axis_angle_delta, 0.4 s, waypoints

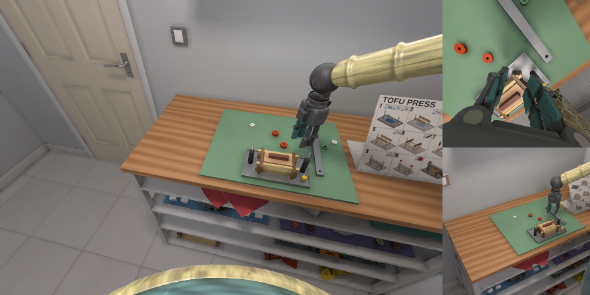R 699 -272 148, 0 1 -100, -94 -35 0, 40. Base. Camera 132 2 640, 71 3 -70, 5 -100 0

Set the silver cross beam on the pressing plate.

position: 3.0 -6.8 -1.8; rotation: -0.01 -0.01 1.00 35.8
base: 0.0 0.0 0.0
